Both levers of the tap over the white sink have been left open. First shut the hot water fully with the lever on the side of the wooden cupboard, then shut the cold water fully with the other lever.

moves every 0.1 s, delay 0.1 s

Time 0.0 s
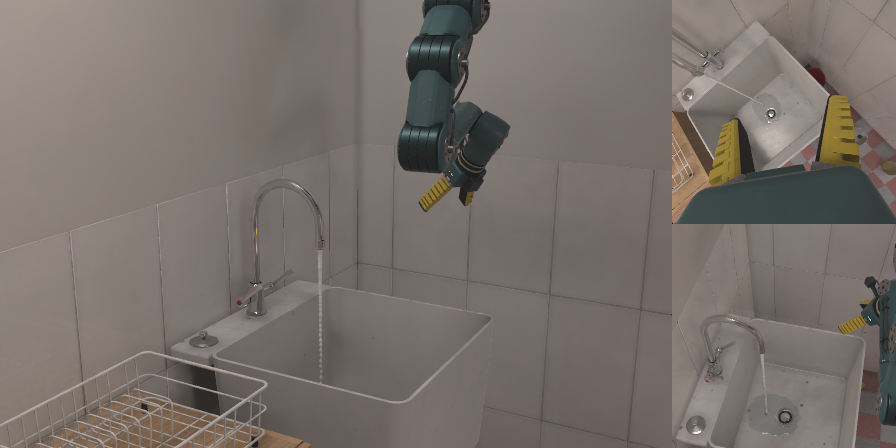C515 R561616724465580550583502555092e540566632

hold
R498500500501499499500
R495501499502496498493
R489502498503492496500
R483503497505488493491
R476504496508483491500
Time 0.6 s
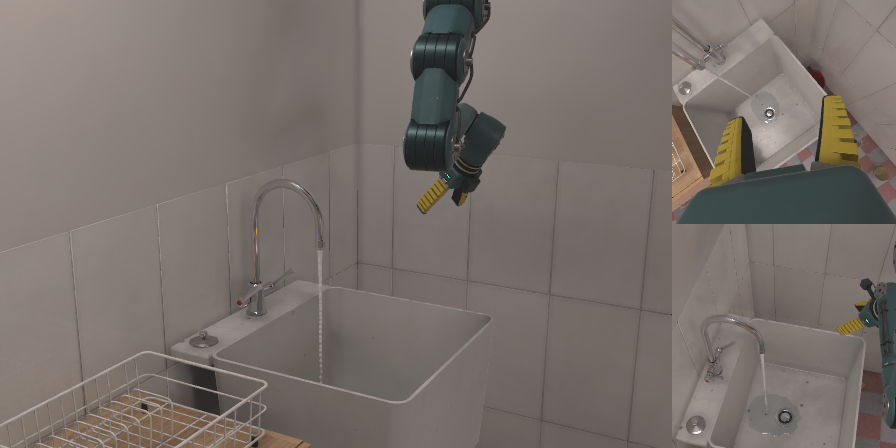C515 R558616724465580549578496562083e542565629

R471505495510479489500
R471504496510479488492
R474504495509481489500
R475504496509482491490
R475504496509482491500
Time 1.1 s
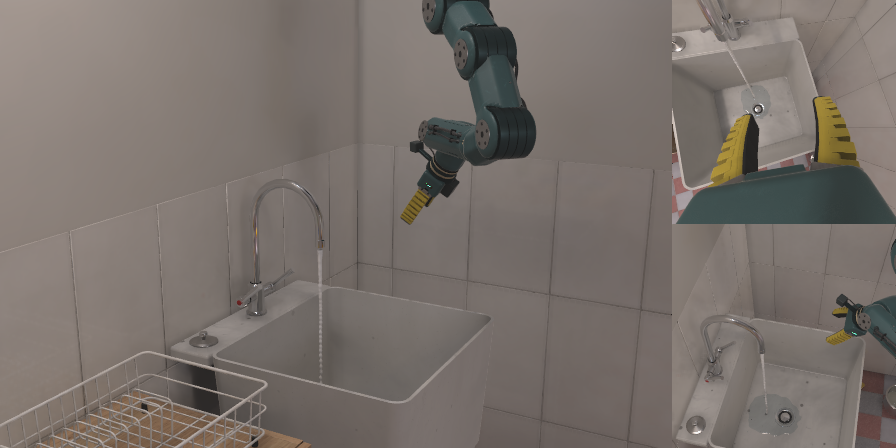C515 R543619721463579549549471582068e574558619

R474503496510482491500
R473503496510481491492
R470504495511479490500
R466505494512477488490
R465505493513476487500
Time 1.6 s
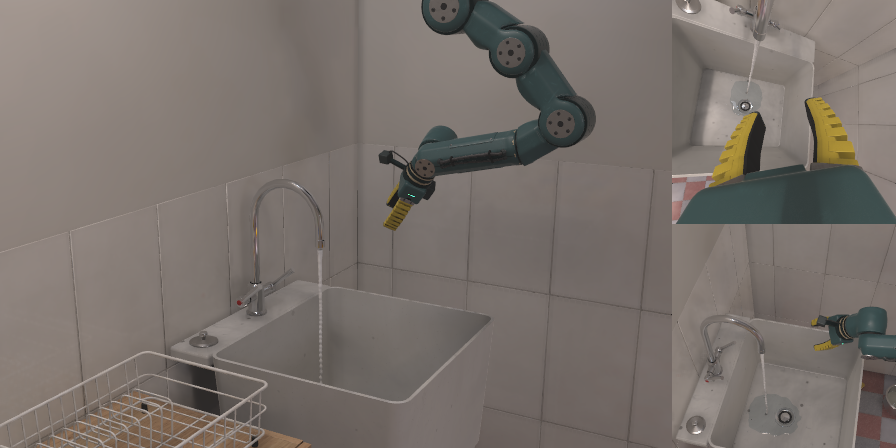C515 R529621719461577550510450586053e607556643

R465505494513476487491
R465505494513476487500
R465505494513476487494
R466505494513476486500
R466506495513477486500
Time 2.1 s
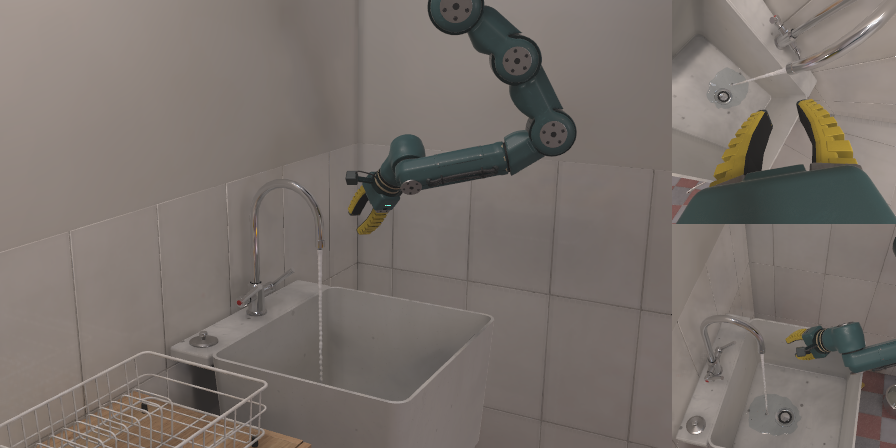C515 R510624716457575551461434564037e606564666

R466506495513477486500
R466505496513477487500
R465505497513477487500
R466506498514477486500
R465505500514477486500
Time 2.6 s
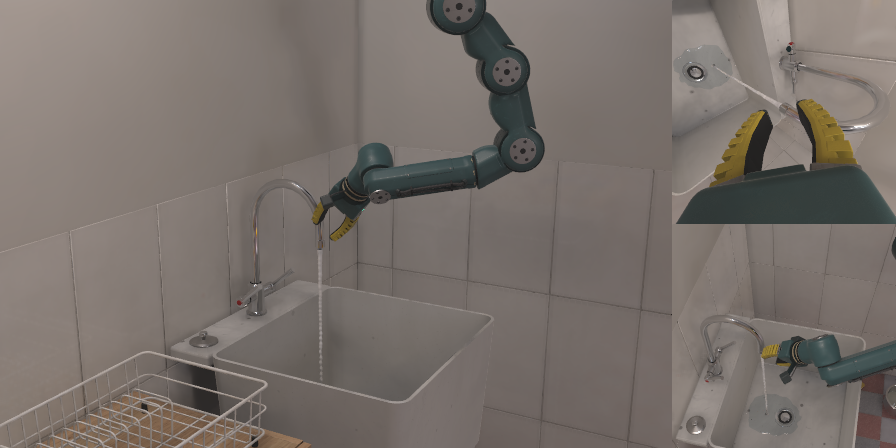C515 R491627714455573551425438522037e591573671

R466505502514477487500
R466506504514477487500
R468507506514477486500
R468506510515478486500
R469506513515478487500
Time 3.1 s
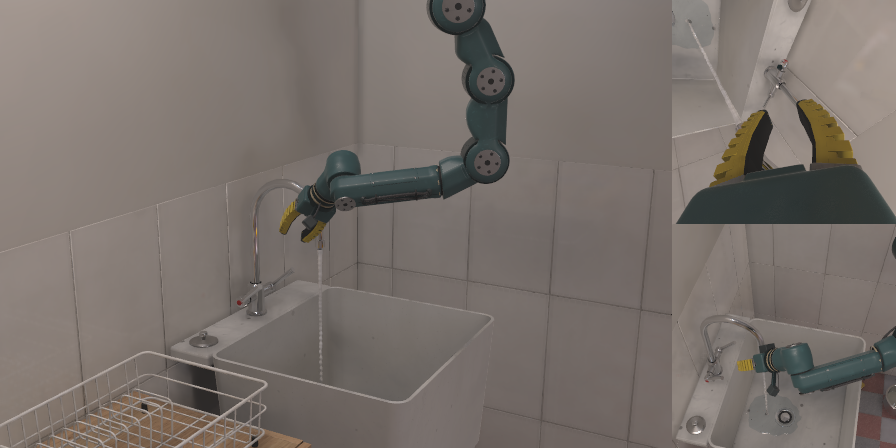C515 R473630716452572550412460473037e574579671

R471507516515478487500
R473507518515479487500
R478506517513481488500
R483504515511484491500
R489503510508489494500
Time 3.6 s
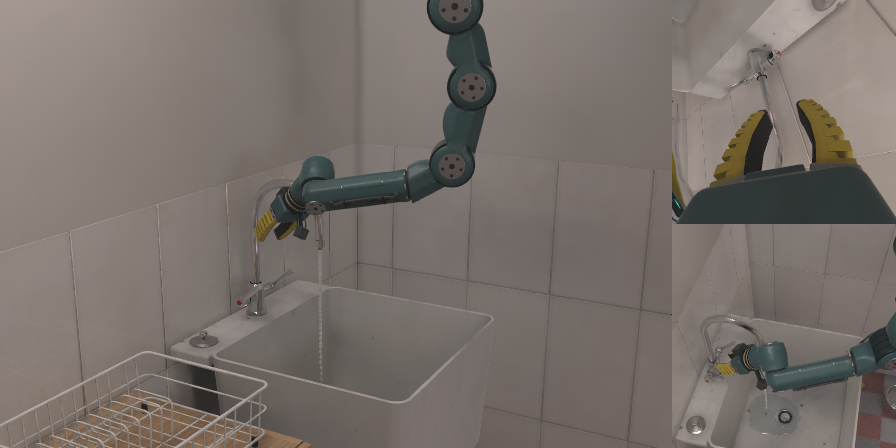C515 R459634725449570550424492435037e558581672

R494502506505494496500
R497501503
hold
hold
hold
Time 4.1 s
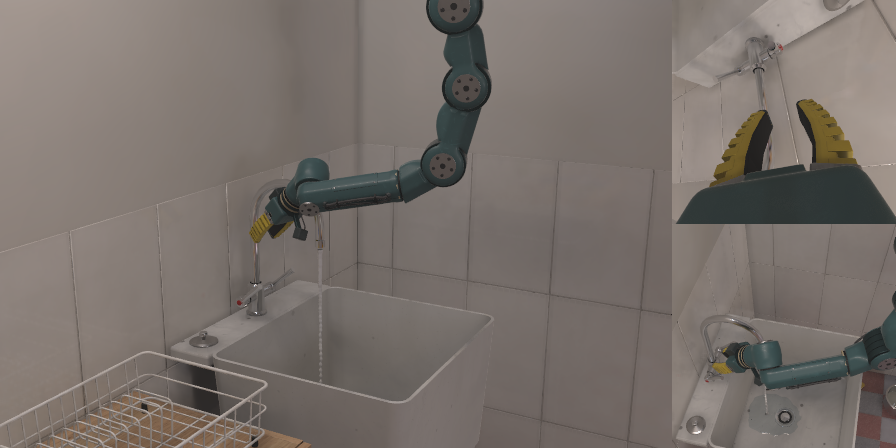C515 R456634728449569551430500429037e554581673

R500501500
R500506500e500507500
R500514500e500515500
R501521500e500520500
R500525500e499521500
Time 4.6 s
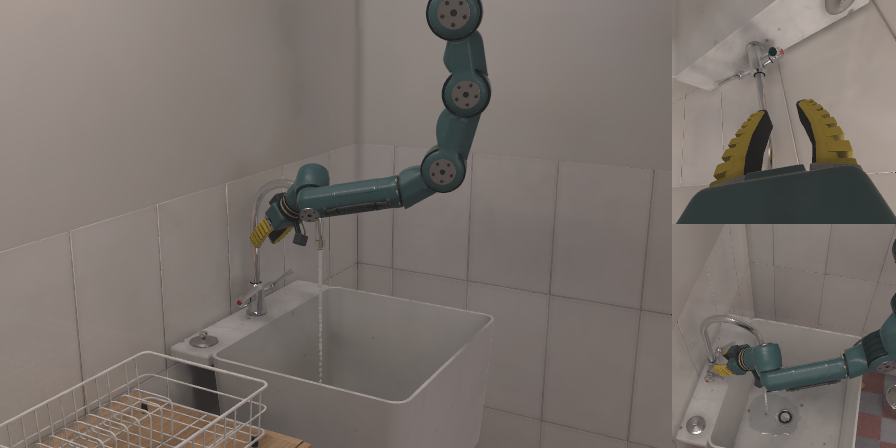C515 R456639728449569551430500429037e554584673

R500525500e499521500
R500522500e500521500
R500521500e500521500
R500521500e500521500
R500520500e500521500
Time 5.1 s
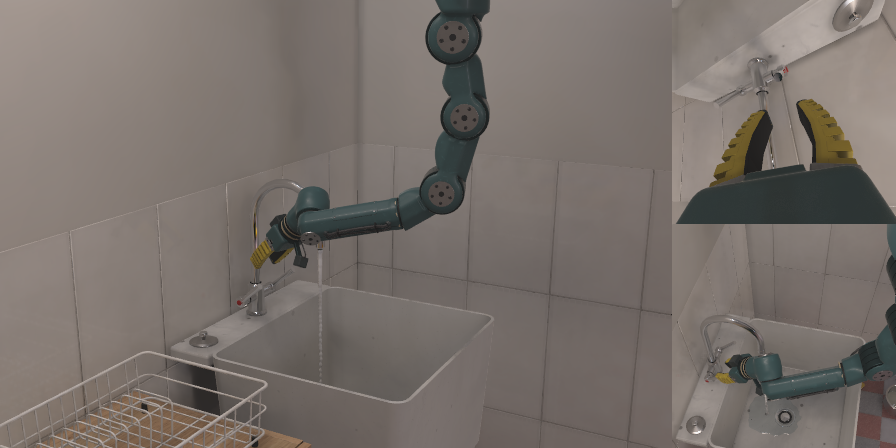C515 R456651728449569551430500429037e554595673

R500520500e500521500
R500520499e500521500
R500521499e500521500
R500519500e500521500
R500515500e501520500
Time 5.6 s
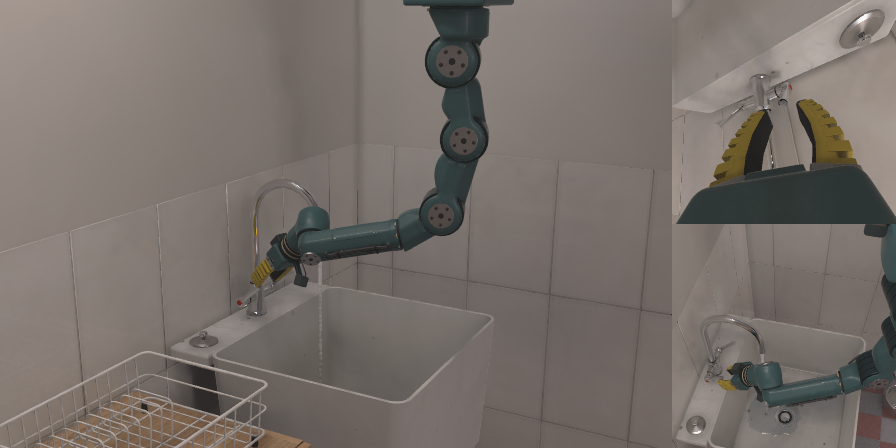C515 R456663727449569551430500429037e554607673

R500508500e501513500
hold
hold
hold
hold
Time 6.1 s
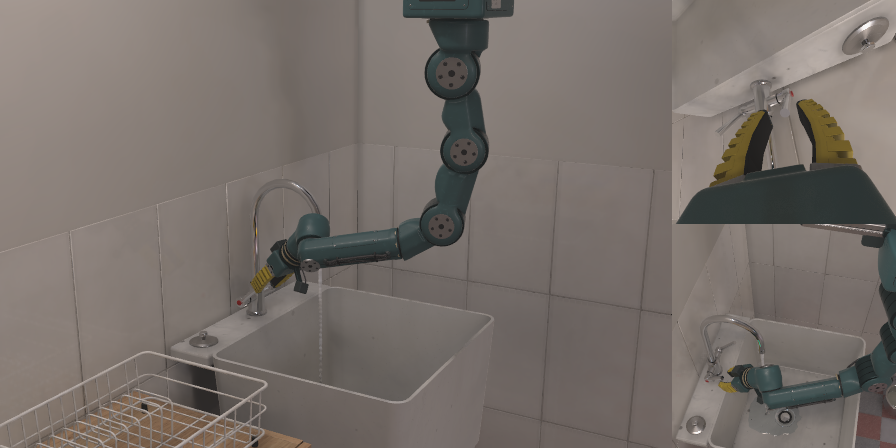C515 R456665727449569551430500429037e554612673

R500501501500500500497
R498502502
R496504504500500500494
R492507508
R489510511500500499495
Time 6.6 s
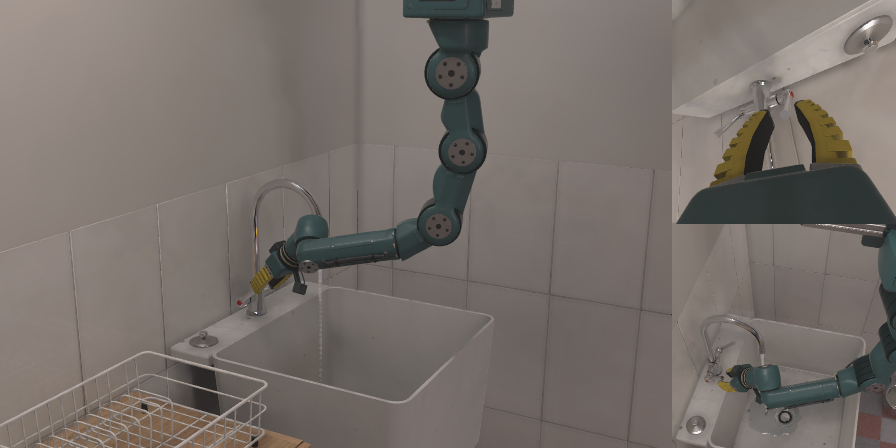C515 R455667729449569551430500429032e553612673

R488510512
R488510511
R492508509
R494505506
hold
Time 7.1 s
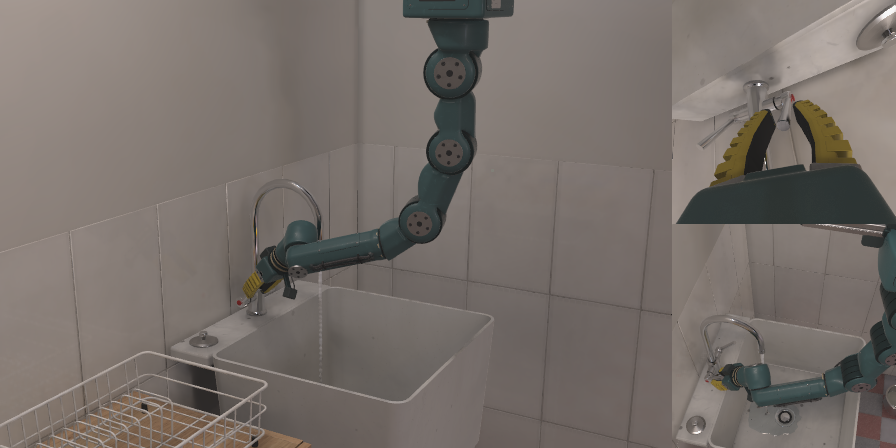C515 R449671734449570551430500429028e544611675

R499501500500500500497
R500500500
R500500500500500500472
hold
hold
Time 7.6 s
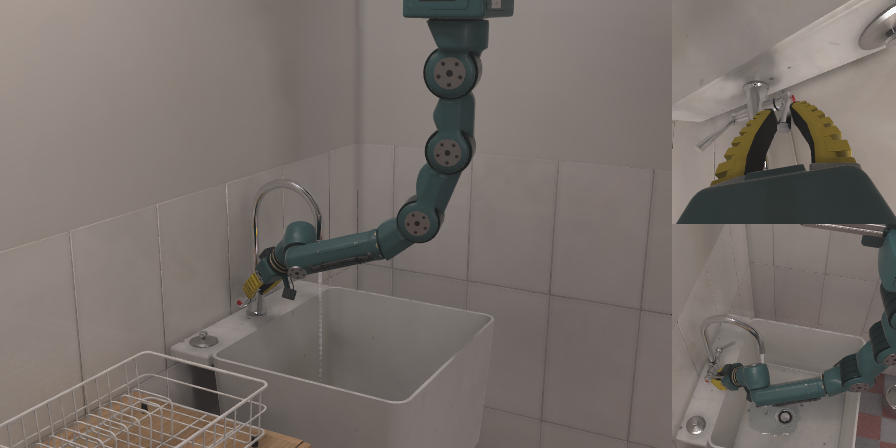C515 R449672735449570551430501429015e543611676

hold
hold
hold
R500500502
R499498503
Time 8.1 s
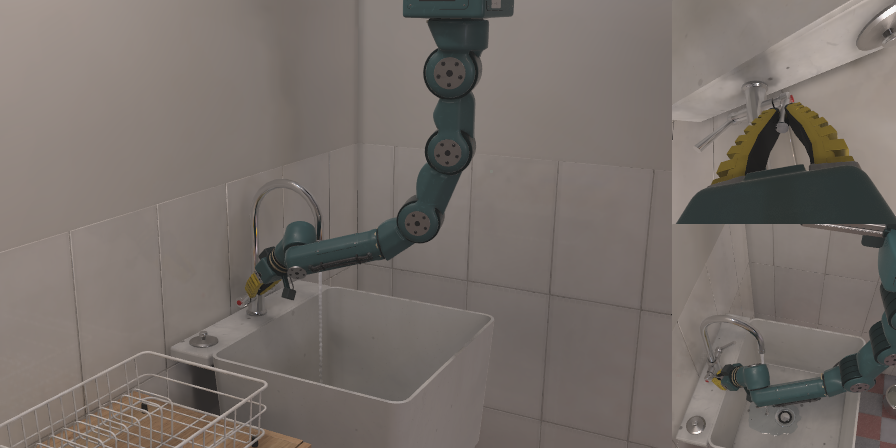C515 R449672734449570551430500429006e543611676

R496495505
R491490507
R486486510501500502500
R482484512
R481487513
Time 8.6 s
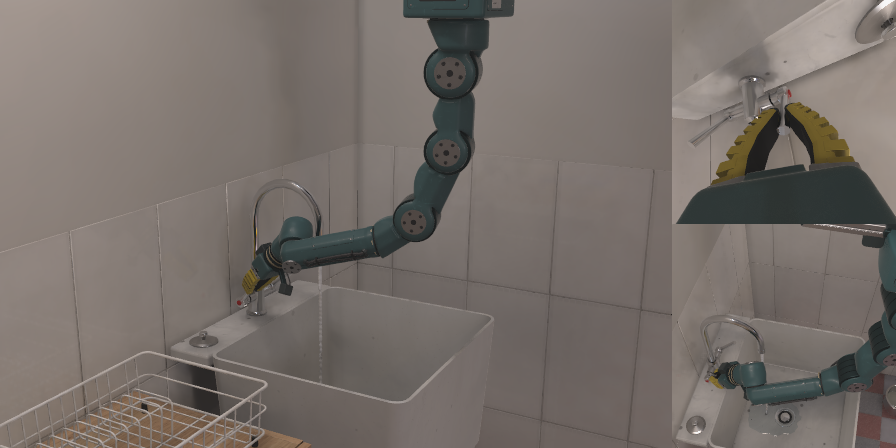C515 R447669736449570550430500429006e541611676

R481489513
R483492512
R484494511502500502500
R485495511
R486496510
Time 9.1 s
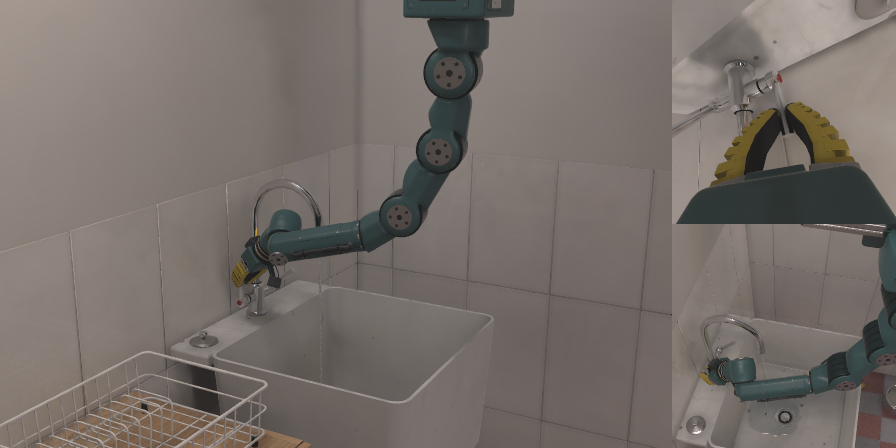C515 R440666739450570551430501429009e534609679

R488496509
R489496508
R489496508
hold
R489495508
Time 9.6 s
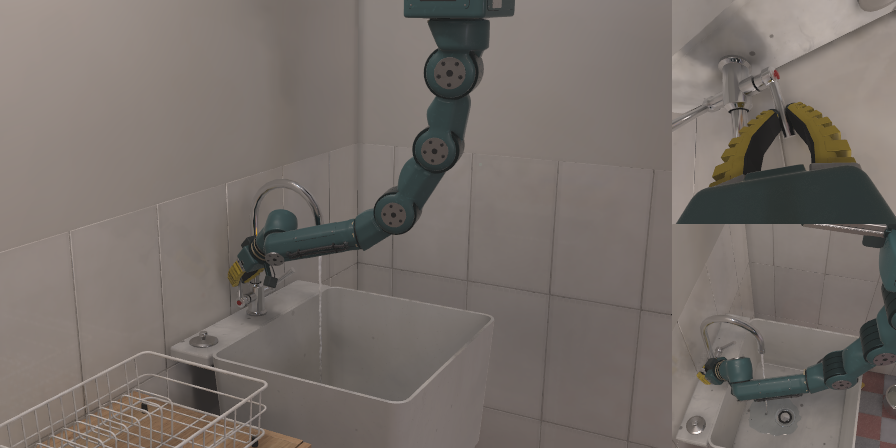C515 R438667741450570551430501429010e531608680

hold
hold
R494498504501500502510
R498500501501500502517
R499501500
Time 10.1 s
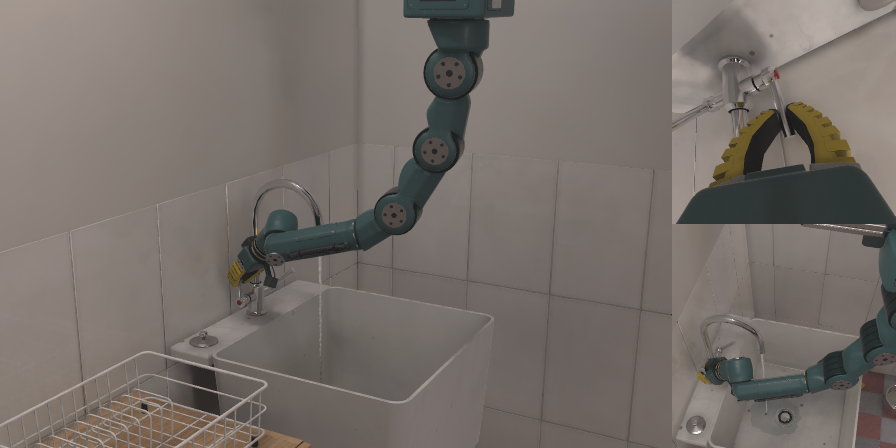C515 R438666741449569551430500429016e531608680

hold
hold
R500498500
R503496498
R506492496500500500503
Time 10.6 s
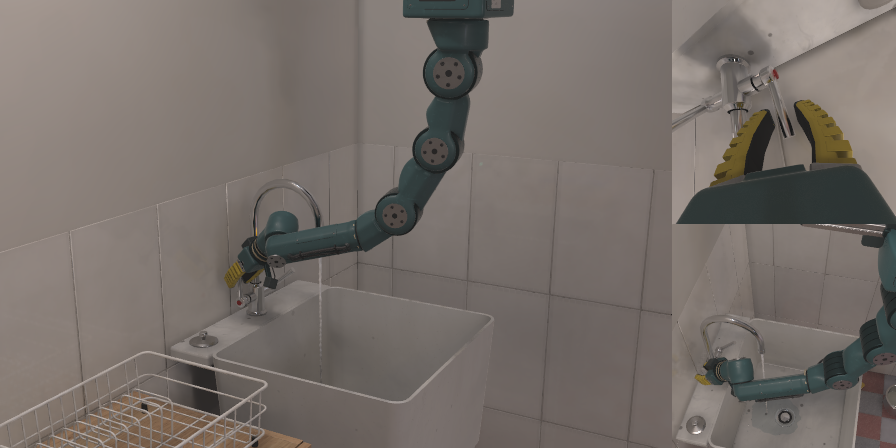C515 R438667741449569551430500429031e532608679

R510487491
R515482486500499500500
R525482480500495499500
R534485477499491498500
R539490475498488497500
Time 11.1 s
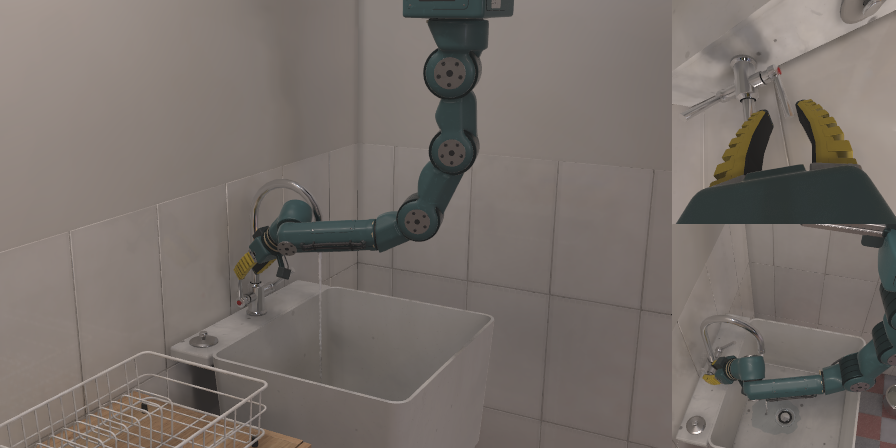C515 R447658733447569549433500426035e543610676

R540493474498487497500
R542495473499486497500
R542495473499485497500
R541495473498484498500
R541494474498485498500
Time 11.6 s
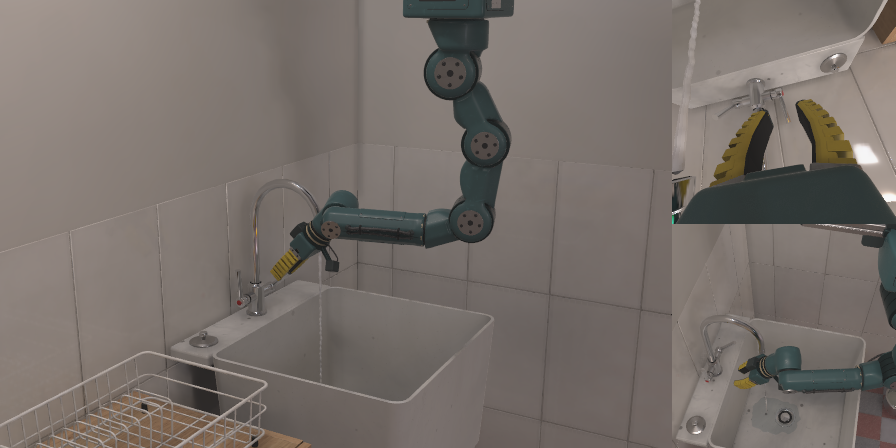C515 R469654719440573532454501411035e569609669

R542495474499485498500
R539495475499486499500
R534496478499488500500
R527496482499490500500
R519498488500493500500
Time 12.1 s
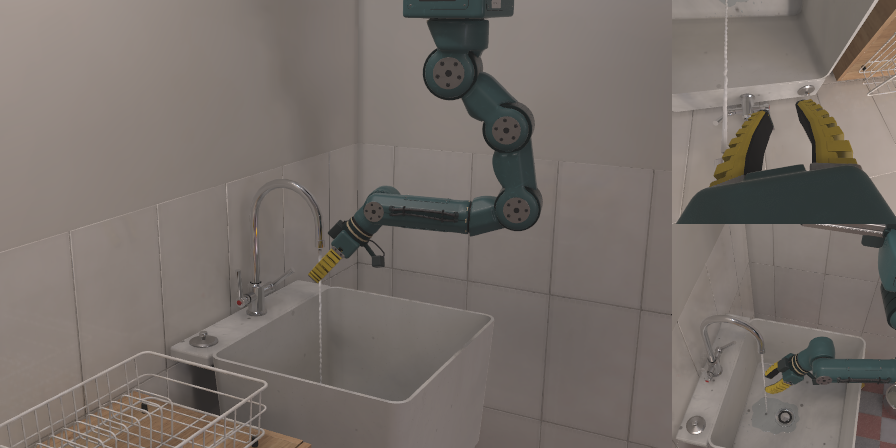C515 R489652706436575515477500403035e591601662

R511499493500495500500
R505500497
hold
hold
hold
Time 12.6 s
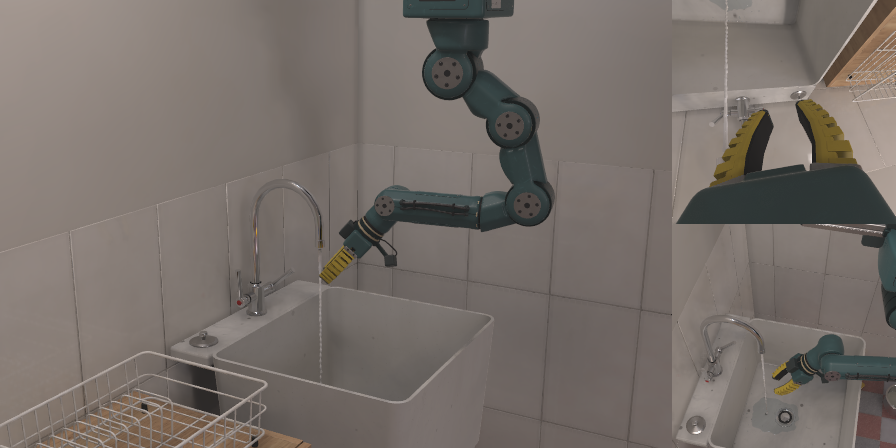C515 R494651703435575511483500401035e596598658

R500500500 B500499500
B500492500
B500480500
B500466500
B500453500
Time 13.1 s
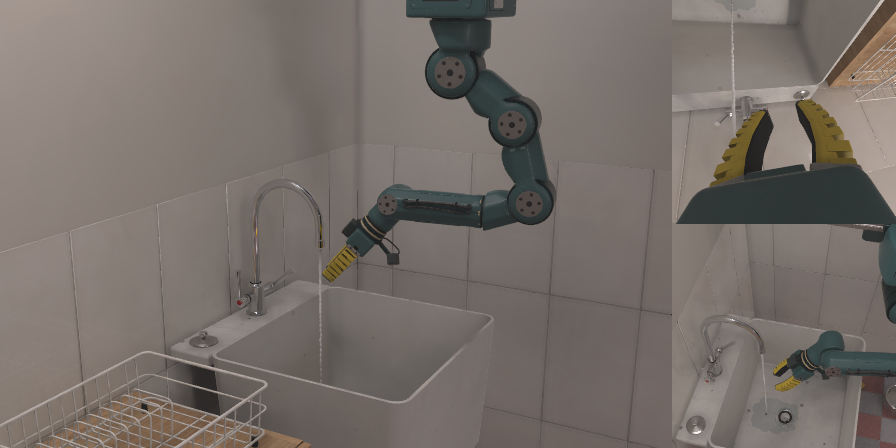C515 R496651708435575512483500401035e597598662

B500444500
B500439500
B500439501
B500442501
B500448500
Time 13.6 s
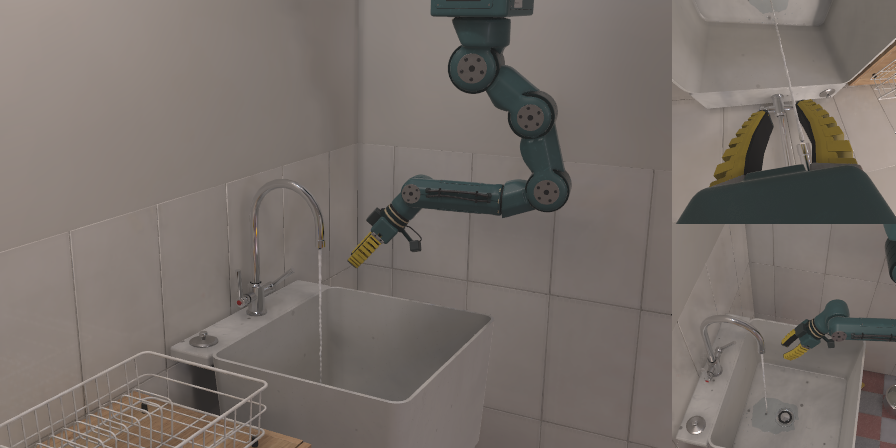C515 R512651735435575511483500401035e612598687

B500458500
B500471500
B500485500
hold
hold
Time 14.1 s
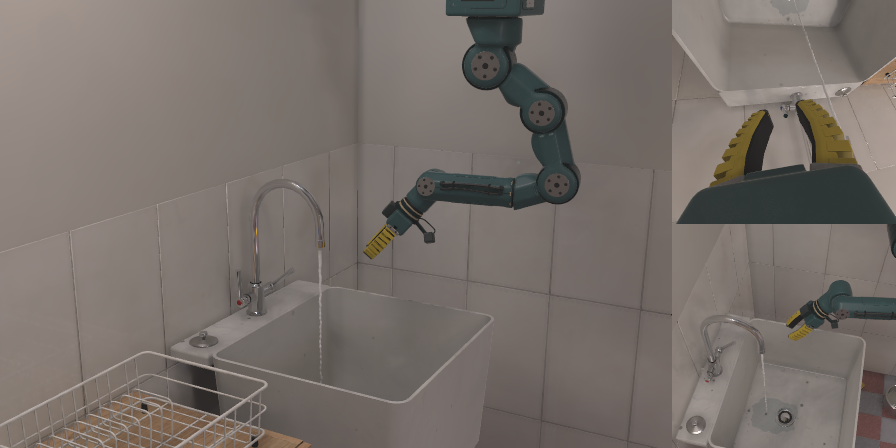C515 R520651750435575511483500401035e622598705

hold
R500500500
hold
hold
R499500500
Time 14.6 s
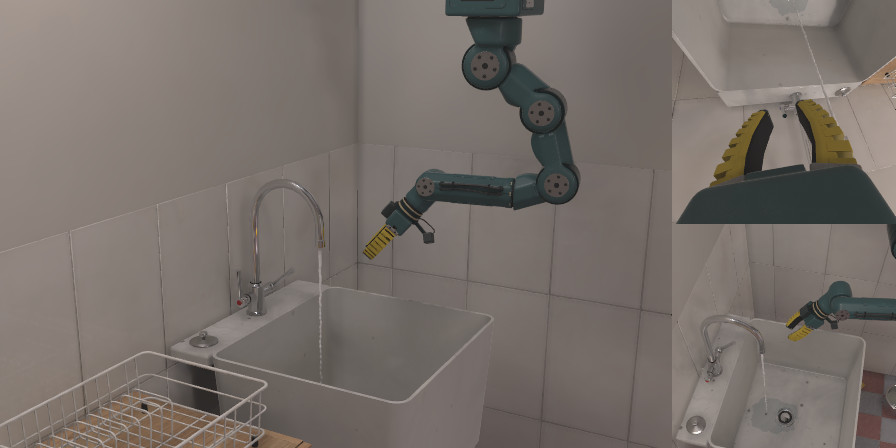C515 R520651749435575511483500401035e622598704

R496501502
R490502504500499501500
R481504507500498501500
R473507510500498501500
R466509513500497502500
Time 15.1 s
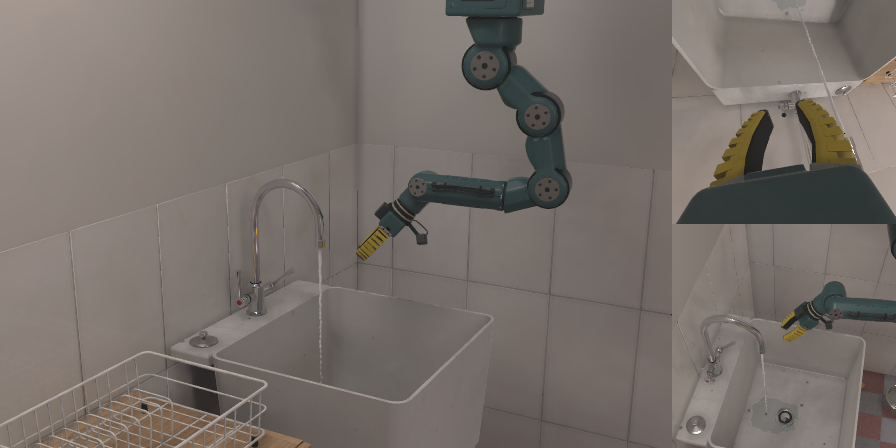C515 R514653751434574510485500401035e617600705

R463510514500496502500
R461509515500496502500
R461509515500497502500
R461510515501497502500
R462510514501497502500
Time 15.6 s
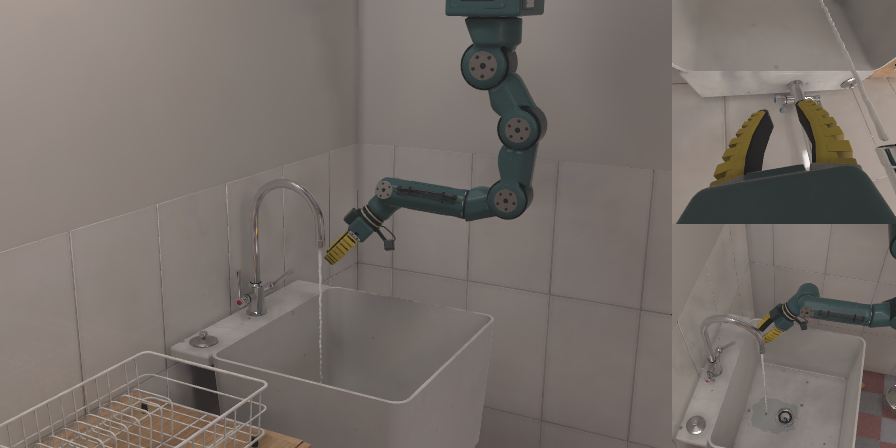C515 R493658759430572506491500400035e597608712

R464511513500497502500
R467512511500497501496
R471514508500498501500
R474515506500499501495
R479517503
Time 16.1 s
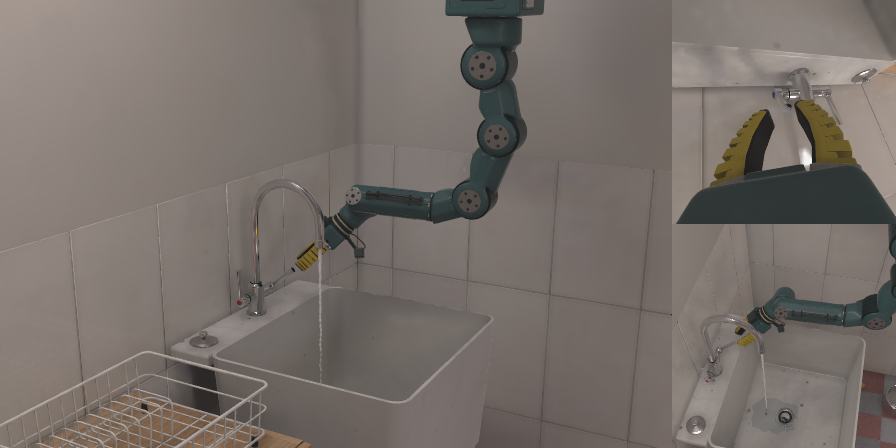C515 R475665765428569502497500400030e579610720

R482516501501500500497
R487514499
R491509500
R496504501
R499501500
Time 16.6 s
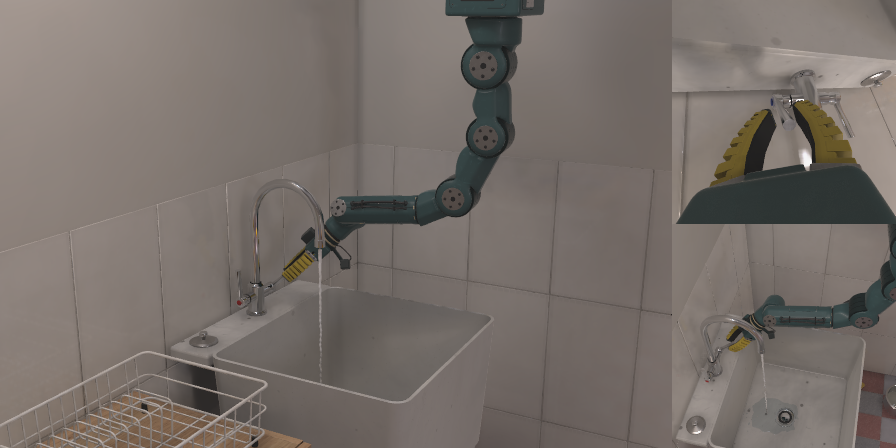C515 R467672766428569503497500400027e569610724

hold
R500500500500500500473
hold
R500500500
hold
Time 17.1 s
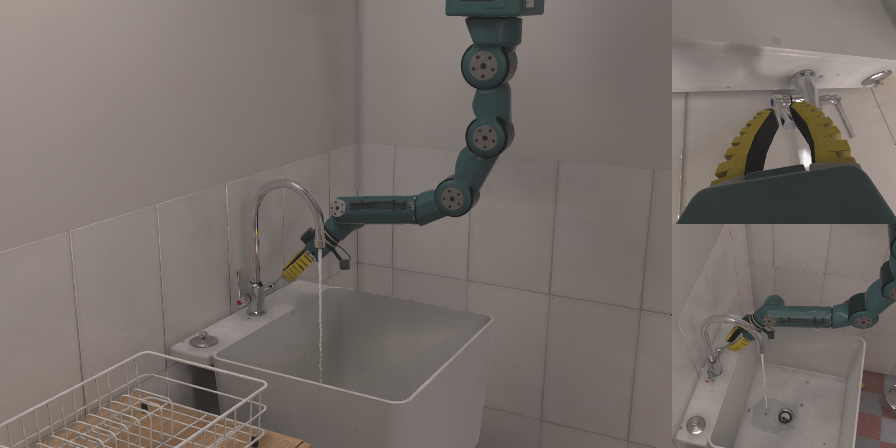C515 R467672766428569503497500400014e569610724

hold
hold
hold
R499499502
R497497503
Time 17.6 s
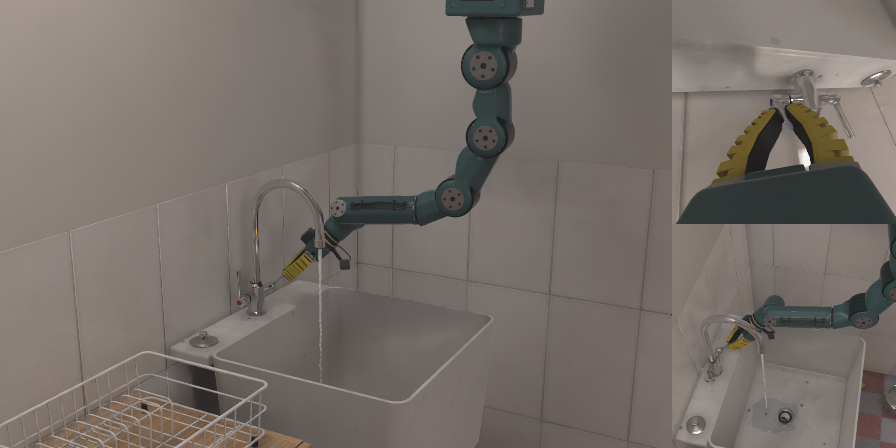C515 R467671765428569503497500400006e569610724

R493493505
R489488508
R483485511500500502500
R480484513
R480486513
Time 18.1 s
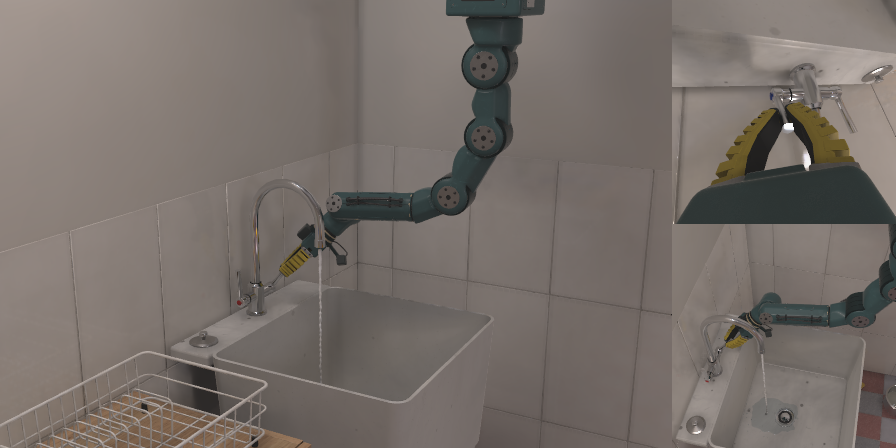C515 R464669767429570501497499400007e566609725

R480489513
R481491512501500503500
R483494511
R485496510
R486497509
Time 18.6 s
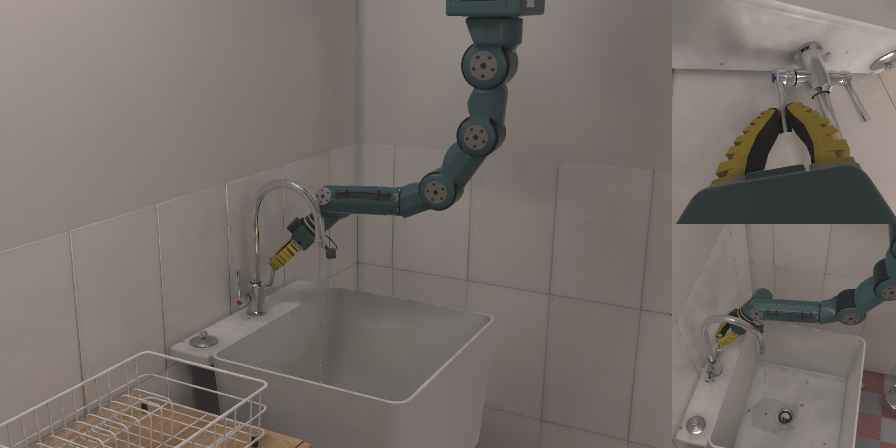C515 R458666771428570501497499400008e560607728

R489497508
R491497507502501502500
R491497507
hold
hold
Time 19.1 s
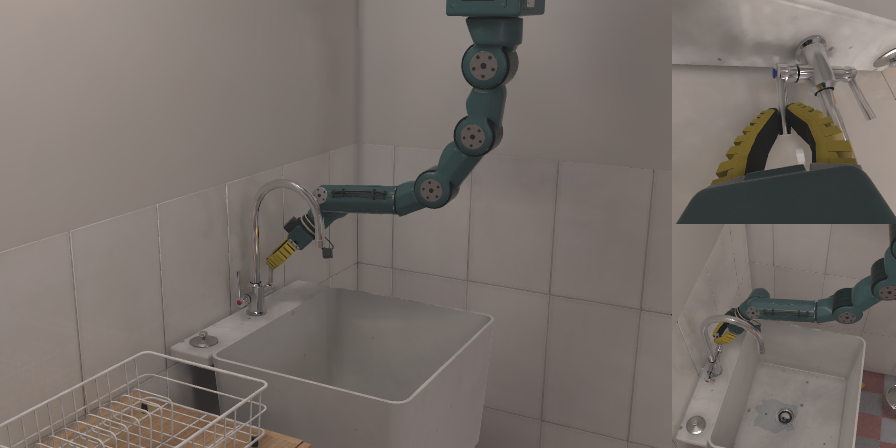C515 R456666771428569501497499400009e557606729

R496498504502501502511
R499499502502501502521
R500500501
hold
R501501499500500500500
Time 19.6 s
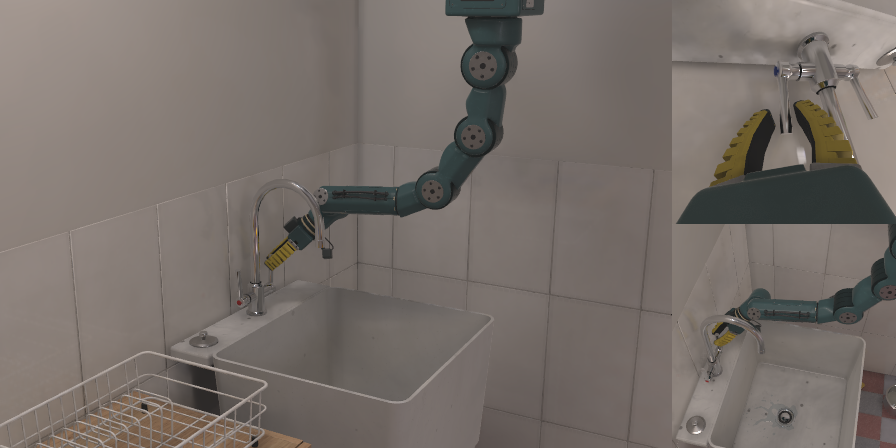C515 R456666772427568503496500400031e558607729

R500499500
R503497500
R507493500500500500504
R514488501
R519482501500500500510
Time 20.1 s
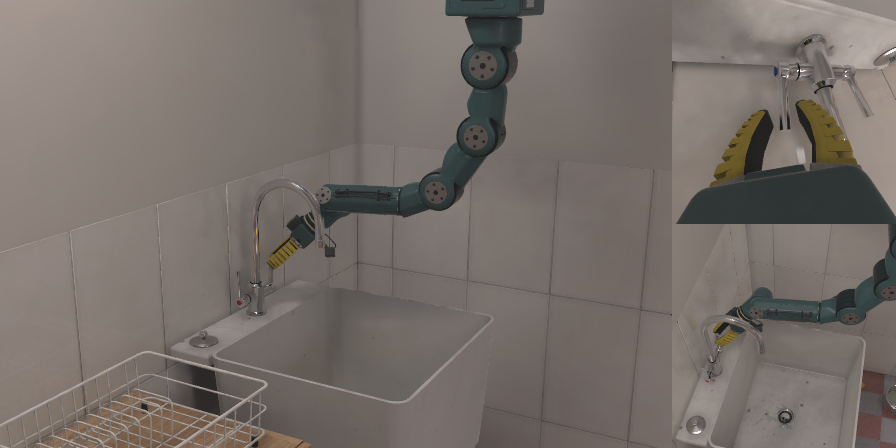C515 R458664772427568503496500400036e560607728

R528478499
R535476499500500499517
R541478499
R543479498500500498523
R544482497
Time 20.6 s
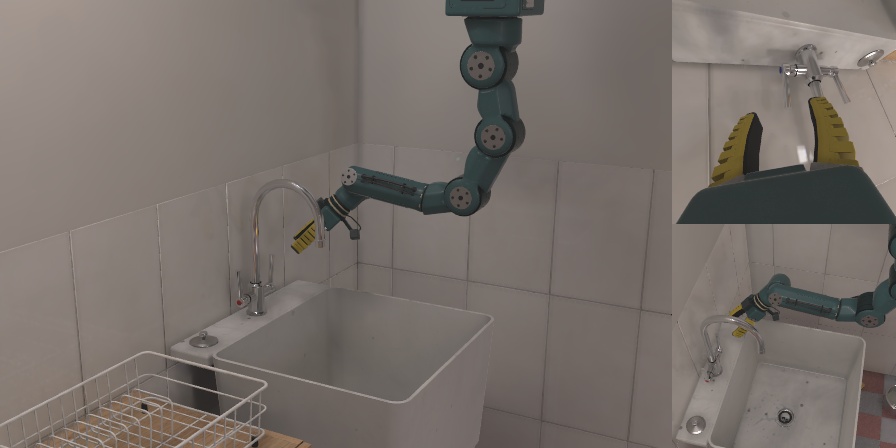C515 R476652771428569503496500400066e575609722

R542483498499499498518
R536486498499499498500
R528489499500500498506
R520493499
R512496499
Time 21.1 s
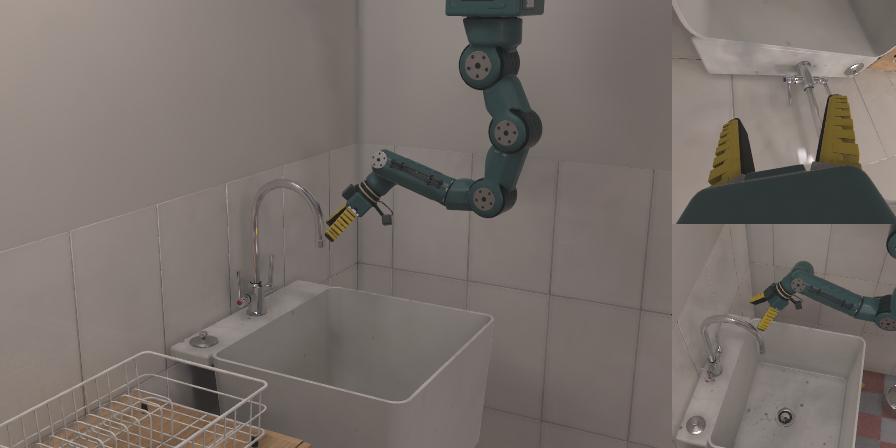C515 R495644770430572503496500400092e588608715

R505498500
hold
R500500500
hold
hold
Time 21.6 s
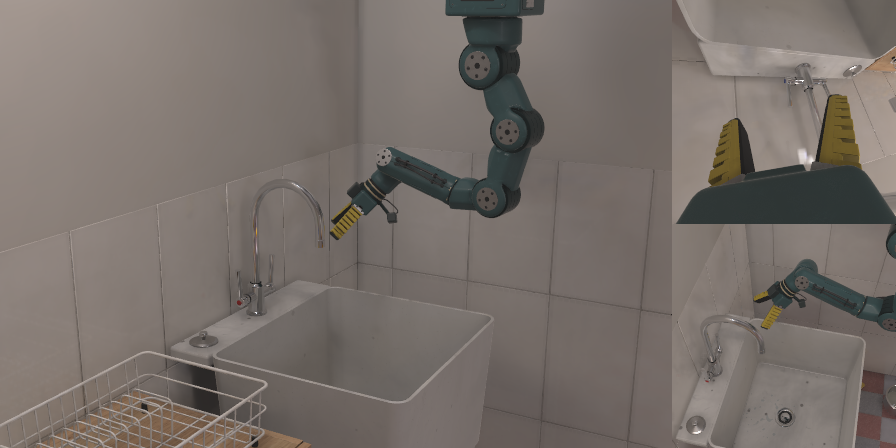C515 R497643770430572503496500400092e589608713

hold
hold
hold
hold
hold
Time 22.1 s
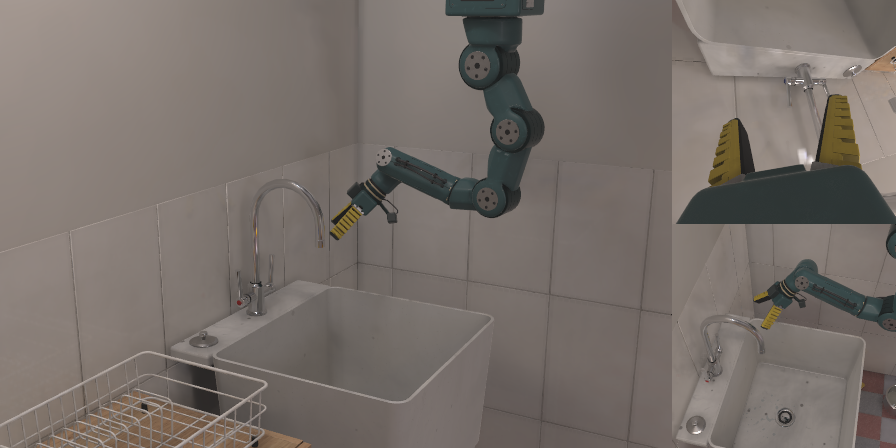C515 R497643770430572503496500400092e589608713

hold
hold
hold
hold
hold
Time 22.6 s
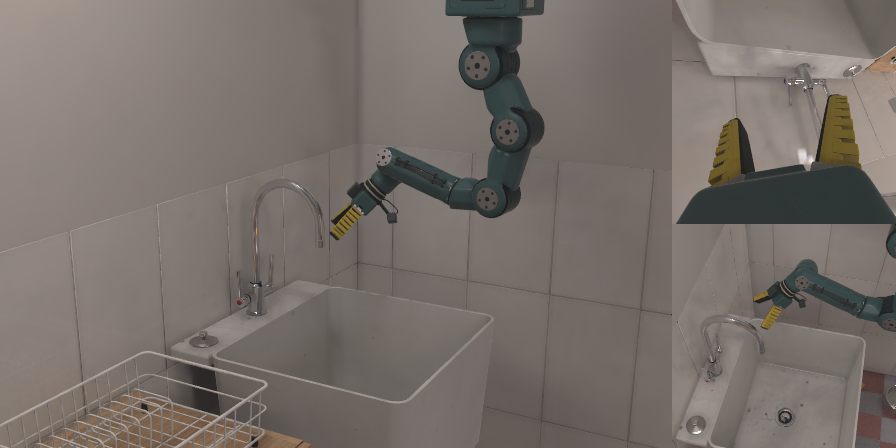C515 R497643770430572503496500400092e589608713

hold
hold
hold
hold
hold
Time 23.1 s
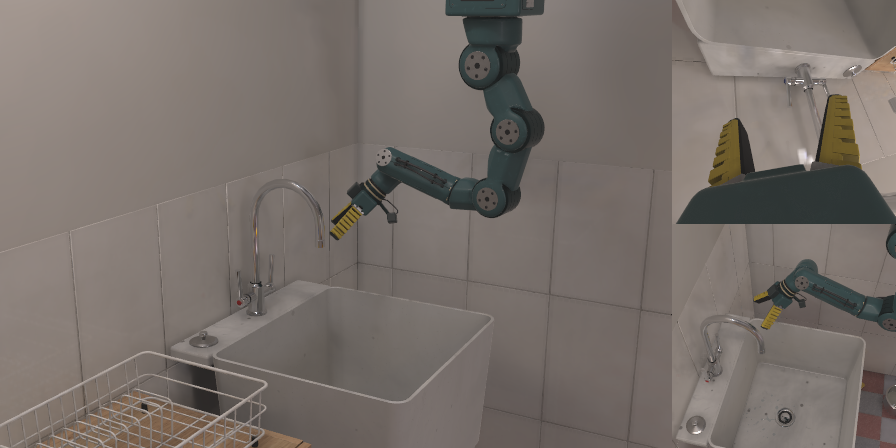C515 R497643770430572503496500400092e589608713

done
